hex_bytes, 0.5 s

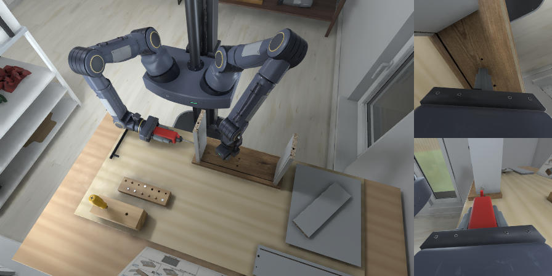R -185 933 561, 94 18 -30, -31 -1 -95, 42. L 76 949 463, 0 100 0, 73 0 69, 0. Base. Camera 988, -1 86 51, 100 2 0

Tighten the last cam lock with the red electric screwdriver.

8027FF84D800800800B5B800800800800800800FF0800800800
